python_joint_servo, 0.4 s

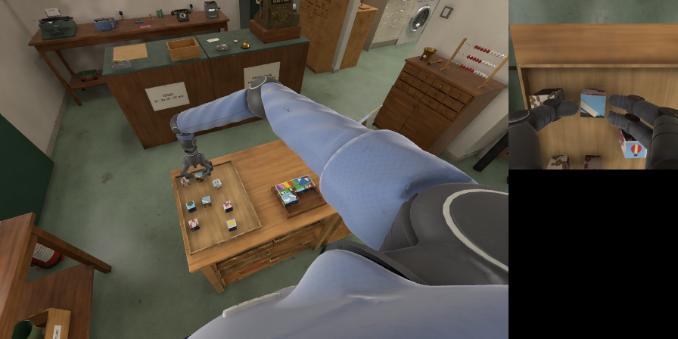R joints 77 14 -114 58 -60 3 -123, 901 -103 43, 0 0 -100, -16 -99 0, 44, tips 0 -34 159, 15 33 160, -15 33 160. Torso joints 908. Base. Head -28 50. Camera 128 -41 959, 56 -30 -77, -47 -88 0
arm.servo_j([1.343, 0.246, -1.990, 1.011, -1.046, 0.047, -2.150])
arm.gripper.move(0.044)
arm.move_thumb(0.000, -0.034, 0.159)
arm.move_index(0.015, 0.033, 0.160)
arm.move_middle(-0.015, 0.033, 0.160)
torso.move(0.908)
base.move(0.000, 0.000, 0.000)
head.move(-0.488, 0.874)

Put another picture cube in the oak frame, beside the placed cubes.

arm.servo_j([1.344, 0.246, -1.990, 1.013, -1.047, 0.046, -2.149])
arm.gripper.move(0.030)
arm.move_thumb(0.000, -0.029, 0.159)
arm.move_index(0.015, 0.028, 0.160)
arm.move_middle(-0.015, 0.028, 0.160)
head.move(-0.487, 0.874)
